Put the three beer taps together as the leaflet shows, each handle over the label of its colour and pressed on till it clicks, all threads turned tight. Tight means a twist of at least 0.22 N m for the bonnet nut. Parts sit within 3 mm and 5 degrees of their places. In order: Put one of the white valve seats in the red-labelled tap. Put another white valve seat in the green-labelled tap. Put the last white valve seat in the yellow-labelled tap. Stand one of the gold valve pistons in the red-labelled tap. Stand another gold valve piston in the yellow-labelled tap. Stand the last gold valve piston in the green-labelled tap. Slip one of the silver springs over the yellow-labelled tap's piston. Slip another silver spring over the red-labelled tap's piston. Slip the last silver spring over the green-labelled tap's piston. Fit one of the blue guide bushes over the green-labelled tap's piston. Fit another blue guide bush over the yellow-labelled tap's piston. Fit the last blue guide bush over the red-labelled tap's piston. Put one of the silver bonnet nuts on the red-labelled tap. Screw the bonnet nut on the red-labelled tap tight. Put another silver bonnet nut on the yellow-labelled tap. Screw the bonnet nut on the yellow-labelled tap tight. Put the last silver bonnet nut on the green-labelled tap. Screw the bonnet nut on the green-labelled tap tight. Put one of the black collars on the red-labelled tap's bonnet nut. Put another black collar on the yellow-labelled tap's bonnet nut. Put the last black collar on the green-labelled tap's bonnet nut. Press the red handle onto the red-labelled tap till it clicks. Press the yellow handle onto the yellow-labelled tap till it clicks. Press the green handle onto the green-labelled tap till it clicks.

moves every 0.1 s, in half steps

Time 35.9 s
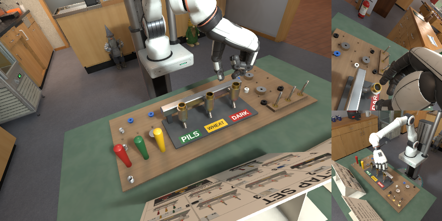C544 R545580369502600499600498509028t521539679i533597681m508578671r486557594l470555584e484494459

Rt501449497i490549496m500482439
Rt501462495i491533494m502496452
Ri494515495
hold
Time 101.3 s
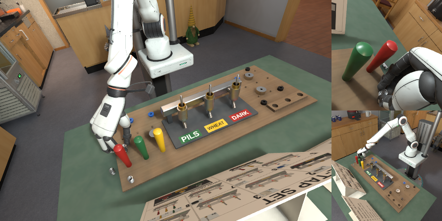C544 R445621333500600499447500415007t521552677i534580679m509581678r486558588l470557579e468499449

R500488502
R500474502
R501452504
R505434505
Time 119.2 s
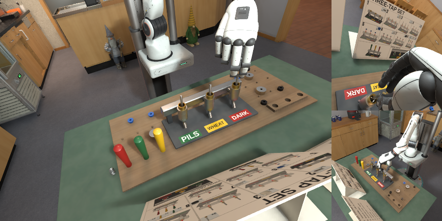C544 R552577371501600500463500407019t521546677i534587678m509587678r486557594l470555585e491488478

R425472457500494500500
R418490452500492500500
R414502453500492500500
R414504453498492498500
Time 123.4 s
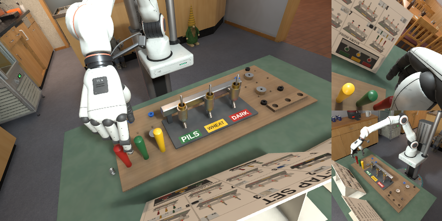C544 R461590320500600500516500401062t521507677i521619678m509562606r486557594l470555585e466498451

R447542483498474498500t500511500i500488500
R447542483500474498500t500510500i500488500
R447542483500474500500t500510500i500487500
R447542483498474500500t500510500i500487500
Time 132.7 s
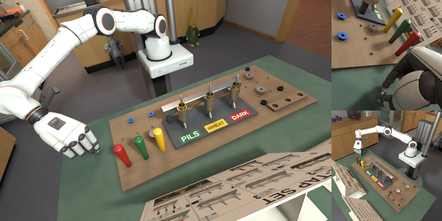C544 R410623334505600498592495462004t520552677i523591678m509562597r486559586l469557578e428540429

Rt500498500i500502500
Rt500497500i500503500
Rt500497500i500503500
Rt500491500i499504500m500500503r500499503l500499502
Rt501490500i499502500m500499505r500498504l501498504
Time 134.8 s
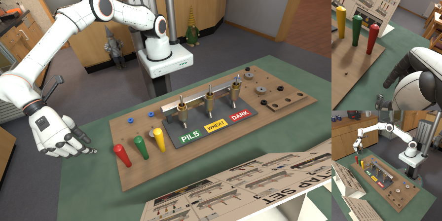C544 R410617333527596511546497411016t521540677i522593678m509561605r486557594l470556584e429529434

R495502503508550482500
R495502505506550480500
R493504508502550481500
R494506510500550482500
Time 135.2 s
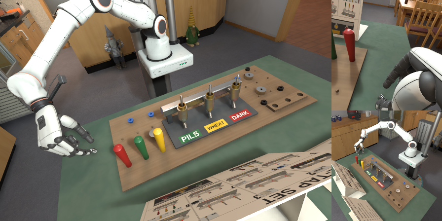C544 R410618333544590502510498401016t521540677i522593678m509561605r486557594l470556584e430522439

R496508511500550480500m499500501
R496506511498548482500
R498504509497542484500
R500502508497534486500i501500500
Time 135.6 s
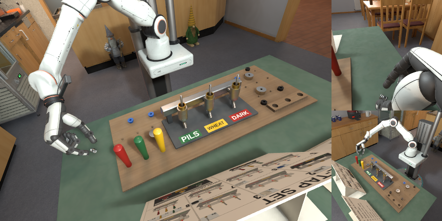C544 R409619334555582484476498403016t521540677i522593678m508561606r486557594l470556584e432515445

R500502508496528489500
R501500506496522493500
R501498506499514496500
R501498504500506498500
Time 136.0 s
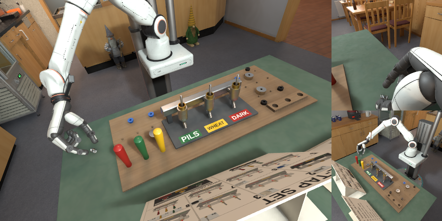C544 R409619334556579475462498408016t521540677i523593678m508561606r486557594l470556584e433511448

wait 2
Rm499501500
R502500502
R500504500
R500508498m499500500
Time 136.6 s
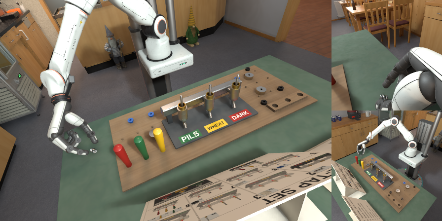C544 R409619334556579475462498408016t521540677i523593678m507562606r486557594l470556584e433512448

R500510500
R500510502i501500500m499500500
R500508502
R500508502
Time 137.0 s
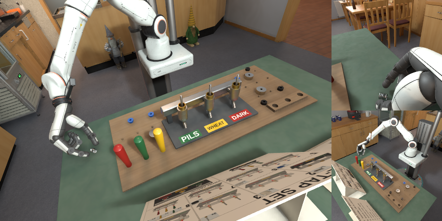C544 R409622334556579475462498408016t521540677i524593678m507562606r486557594l470556584e432513447

R502508502i501500500m499500500
R502508502
R502506502
R500498502
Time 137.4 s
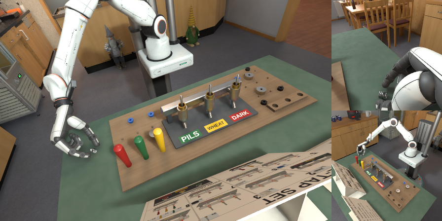C544 R409624334557579475462498408016t522540677i525592678m506562606r486557594l470556584e432514446

Rm499500500
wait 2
Rm499500500
Ri501500500
Rm499500500
Rm498500500
R500496502502500500500t500502499i500502499
Rt500506500i500498500
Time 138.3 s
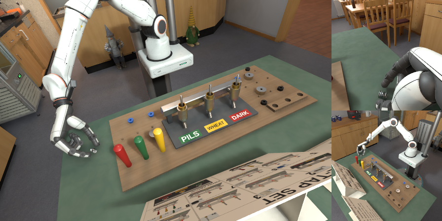C544 R409624334557579475462499408015t521541677i527592678m504562606r486557594l470556584e432514446

Ri500499500
Rt500504500i501500500m498499500
Rt500505500i501498500m498500500
Rt500505500i501499500
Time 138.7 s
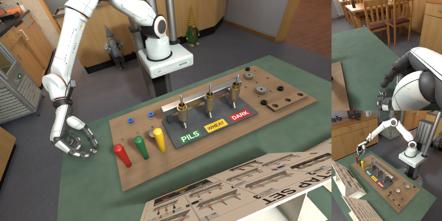C544 R409623334557579476462499408007t522548677i529590678m502562606r486557594l470556584e432514446

Ri500501500m498500500
Rt500505500i500499500
Rt500505500i499500500
Rt500505500i500501500
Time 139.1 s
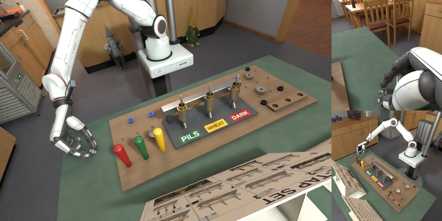C544 R409623334557579476462499408001t522554677i530590678m502562606r486557594l470556584e432514446

Rt499505500i499500500
Rt499505500
Rt500504500i499501500r499500500
Ri499500500
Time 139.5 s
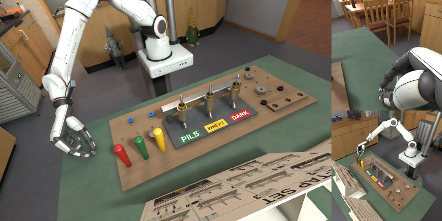C544 R409623334557579476462499408000t521559677i530590678m501562606r486557594l470556584e432514446

Ri497500500m501500500
Ri496501500m502500500
Ri496500500m503500500
Ri496499500m503501500
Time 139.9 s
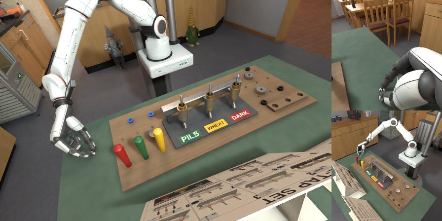C544 R409623334557579476462499408000t521559677i527592678m504561605r485557594l470556585e432514446

hold
Rt500502499i497500499m502501500r500500499
Rt500504498i498498498m502500497r500501496l500500497
Rt500504499m501500496r501500496l501500496
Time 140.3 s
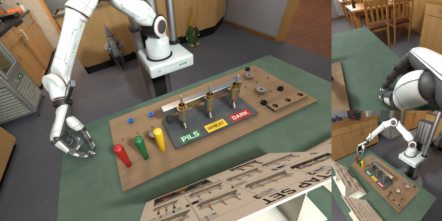C544 R409623334557579476462499408000t522561676i524592678m507562604r485557593l470556584e432514446

Ri499497499m501500495r500500496
Rm501500496r500501496l501501497
Ri499498500m501500496
hold
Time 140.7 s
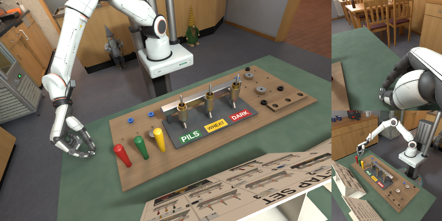C544 R409623334557579476462499408000t521561677i523592678m509562598r486558588l470557579e432514446

Rt500501500i500499500m500501500r500499500
Rt500499500i501500500m499500502r500499502l500499501
Ri501501500
Rt500498500i500502500r500500501
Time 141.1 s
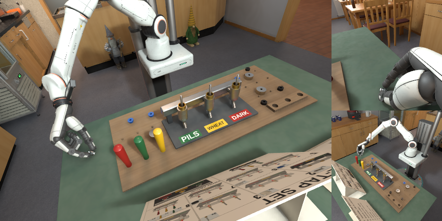C544 R409623334557579476462499408000t522560677i524592678m508562599r486557589l470556580e432514446

R502498502t500497500i500502500
Rt500496500i500503500
Rt500487500i499508500m501500503r500500502l501500502
Rt500483500i498507500r500500503
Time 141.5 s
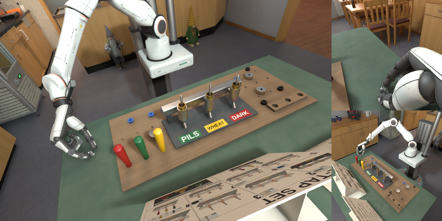C544 R409623334557579476462499408007t521552677i523599678m508562601r486557590l470556581e432514446

Rt500485500i498504500m501500503r500500503l500500503
Ri499499500m500500503r500500503l500500503
R502494500500500502500i499497500m500500503
R504490499501500506500i499496500
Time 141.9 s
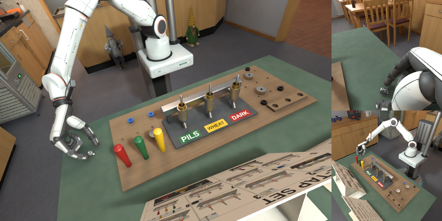C544 R409623334556579476462499408019t521540677i522599678m509562605r486557594l470556584e432513446

R505480497503500512500i499495500
R507470492504500518500i500495500
R508466490507500521500i500495500
R508466490507502521500i500497500
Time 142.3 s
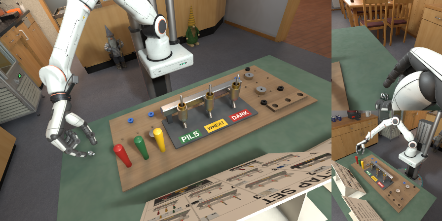C544 R410618332545587479462497408017t521540677i522594678m509562605r486557594l470556585e437509448

R508472490506500517500
R505480495503500514500
R503488497502500508500
hold
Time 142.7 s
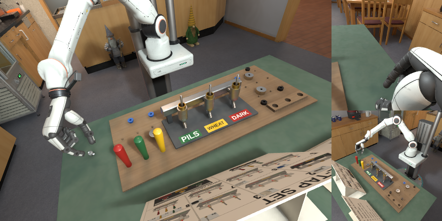C544 R410614331538590480461496408017t521540677i522594678m509562605r486557594l470556585e442506449

hold
hold
R500496502t500498501i499503501
Rt500485503i499517503
Rt500466503i499537502
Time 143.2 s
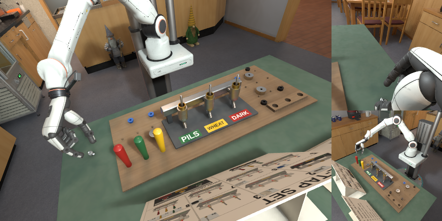C544 R410614330538590481462496408031t521531679i521605681m509562605r486557594l470556585e442506449

Rt501457500i500542499
Rt500460495i501536495
hold
hold
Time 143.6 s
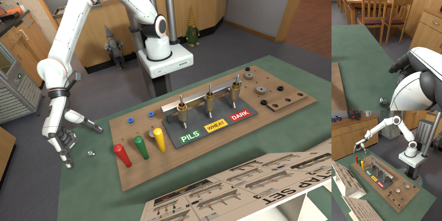C544 R410614330538590481462496408097t521486675i522647677m509562605r486557594l470556585e442506449

Rt500496499
hold
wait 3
R501498504t500509502i500497501
R501500504t500514502i500492502
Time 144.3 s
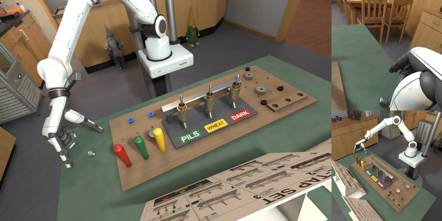C544 R410614331538590481462496408094t521489676i522647677m509562605r486557594l470556585e442506449

R501502504t500516501i500489501
R500506502t500511500i500489501
R500508502t500510500i500489500
R500510502t500512500i500488500
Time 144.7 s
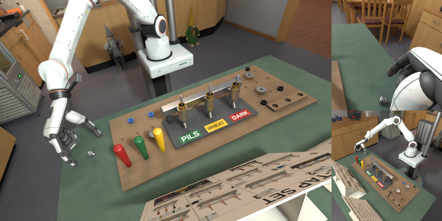C544 R410616331538590481462496408070t522505677i522631678m509562605r486557594l470556585e441506449

R500510502t500512500i500489500
R502510502t500510500i500489500
R502510502t500509499i500489500
R502510502t500509495i500489496
